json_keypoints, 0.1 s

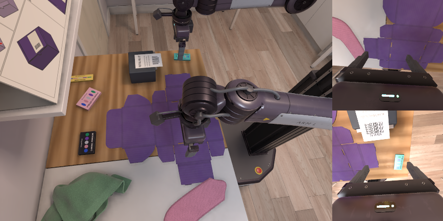R 438 -270 119, 0 0 -100, 0 -100 0, 110. L 478 133 159, 0 0 -100, 0 -100 0, 110. Base. Camera 576 312 668, -9 -46 -88, -99 11 4
{"right": {"points": [438.0, -270.0, 239.3, 437.6, -204.6, 119.5, 437.6, -334.6, 119.1]}, "left": {"points": [478.2, 132.9, 279.0, 477.8, 68.2, 158.8, 477.8, 198.2, 159.2]}, "base": [0.0, 0.0, 0.000]}

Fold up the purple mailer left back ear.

{"right": {"points": [436.3, -269.3, 239.9, 436.0, -204.3, 120.0, 436.0, -334.3, 119.9]}, "left": {"points": [476.5, 133.5, 279.5, 476.2, 68.7, 159.4, 476.2, 198.7, 159.6]}, "base": [12.8, -13.3, 0.019]}
